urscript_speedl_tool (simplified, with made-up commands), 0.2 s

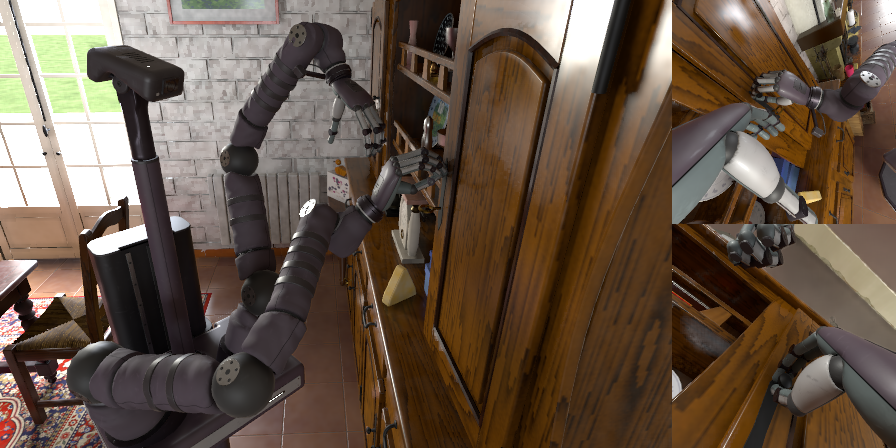R 215 302 863, 99 -11 10, -12 -99 5, 1, tips 15 36 139, 21 53 140, 4 51 140, -13 47 136, -27 49 121. L 33 289 1012, 0 100 0, -68 0 73, 114, tips 15 24 137, 21 -109 141, 4 -109 141, -13 -110 136, -28 -111 118. Camera 1807, 0 44 90, 100 0 0

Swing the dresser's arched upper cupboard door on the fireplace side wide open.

right: speedl(in_tool([-0.016, 0.015, -0.144, -0.03, 0.38, 0.04]), a=5)
right: rq_move(255)
right: set_thumb([-0.004, -0.024, 0.010])
right: set_index([0.000, 0.010, 0.009])
right: set_middle([0.000, 0.000, 0.000])
right: set_ring([0.000, 0.000, 0.000])
right: set_little([0.000, 0.000, 0.000])
left: speedl(in_tool([-0.002, 0.001, 0.000, 0.00, 0.00, 0.00]), a=5)
left: rq_move(0)
left: set_thumb([0.000, 0.000, 0.000])
left: set_index([0.000, 0.000, 0.000])
left: set_middle([0.000, 0.000, 0.000])
left: set_ring([0.000, 0.000, 0.000])
left: set_little([0.000, 0.000, 0.000])
